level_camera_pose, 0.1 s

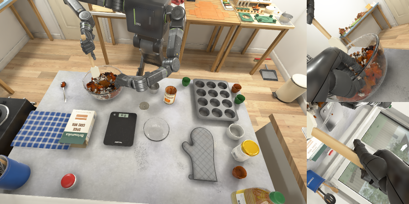R -380 547 688, -54 26 -80, 84 17 -52, 0, tips 63 98 76, 23 44 58, 6 45 53, -12 42 47, -28 38 44. L -177 762 673, -34 91 24, 74 42 -52, 0, tips 15 -38 124, 23 -56 126, 2 -49 124, -12 -48 122, -29 -50 110. Base. Camera 865, 3 82 57, 100 -4 0
R405637422446526420584517448000t500500500i500500500m500500500r500500500l500500500 L456690418466591524574542448000t500500500i500500500m500500500r500500500l500500500 B500500500

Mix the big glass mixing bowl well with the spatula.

R398639426445526421583520449000t501497503i501501498m500502500r500501500l500501499 L456690419466591524574542447000t494470485i497517492m503510494l500501500
